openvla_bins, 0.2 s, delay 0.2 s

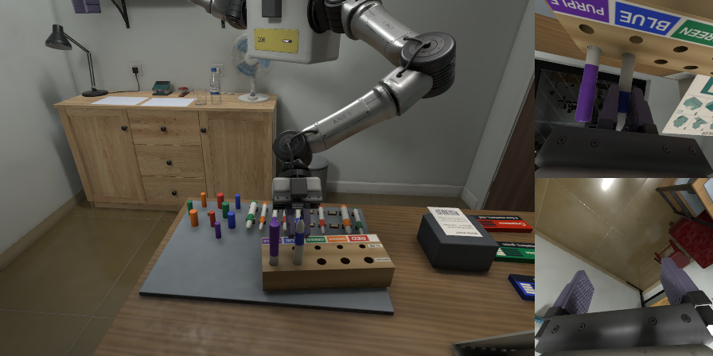R -532 -500 897, 0 89 47, 71 33 -63, 94. L 61 103 591, 3 93 -38, 100 -2 4, 17. Camera 1279, 0 -88 -47

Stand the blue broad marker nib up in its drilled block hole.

128 128 128 128 128 128 255 128 131 130 128 128 128 37
